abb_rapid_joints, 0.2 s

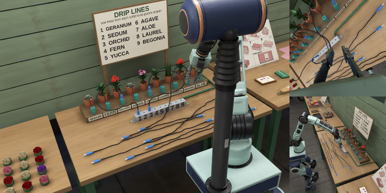R joints 22 23 2 100 19 43 -9, 575 -128 196, 32 14 -94, -35 -90 -25, 34. Torso joints 330. Base. Camera -688 583 984, 81 -28 -52, -37 -93 -8
MoveAbsJ [21.8,23.3,2.3,99.9,18.8,43.4,-8.9], vmax, fine, tool0;
g_MoveTo 33.6;
Set_torso [330.2];
Set_base [0.0,0.0,0.0];

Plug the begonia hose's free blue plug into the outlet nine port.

MoveAbsJ [17.5,25.2,0.2,96.6,18.0,55.2,4.9], vmax, fine, tool0;
Set_base [0.0,0.1,0.0];
